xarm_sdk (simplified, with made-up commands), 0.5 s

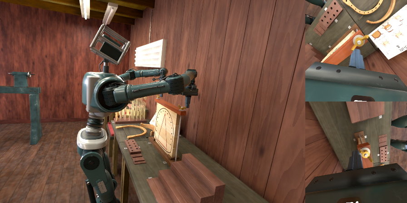R 537 -150 434, 0 0 -100, -100 2 0, 0. L 523 246 433, 0 1 -100, 80 60 0, 0. Base. Camera -56 -1059 653, 35 92 -19, 94 -34 8
right.set_servo_cartesian([536.9, -150.4, 434.1, 180.0, -0.1, -91.2])
right.set_gripper_position(0)
left.set_servo_cartesian([522.5, 246.4, 432.6, 179.9, -0.3, 127.1])
left.set_gripper_position(0)
base.move(0.0, 0.0, 0.0)

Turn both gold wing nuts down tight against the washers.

right.set_servo_cartesian([479.8, -144.0, 434.7, 180.2, 0.1, -77.6])
left.set_servo_cartesian([475.8, 279.7, 433.3, 179.7, -0.2, 147.5])
left.set_gripper_position(2)
base.move(-0.1, -0.1, 0.0)
